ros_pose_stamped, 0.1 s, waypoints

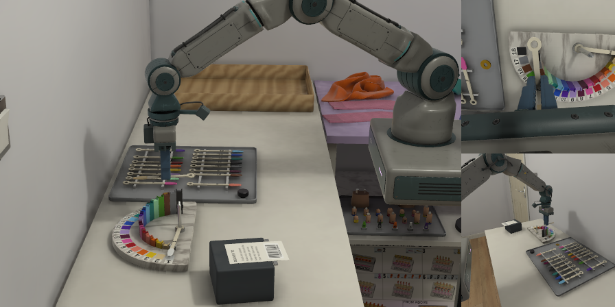R 663 217 120, 0 0 -100, -15 99 0, 7. Base. Camera 433 1792 806, 5 -93 -37, -100 -5 0
pose: {position: {x: 0.6626, y: 0.2173, z: 0.1200}, orientation: {x: 0.076, y: -0.997, z: 0.002, w: 0.001}}
gripper: {position: 0.0070}
base: {forward: 0.0000, left: 0.0000, turn_left: 0.000}

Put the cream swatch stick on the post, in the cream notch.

pose: {position: {x: 0.6483, y: 0.2966, z: 0.1200}, orientation: {x: 0.396, y: -0.918, z: 0.002, w: 0.000}}
gripper: {position: 0.0000}
base: {forward: 0.0000, left: 0.0000, turn_left: 0.001}
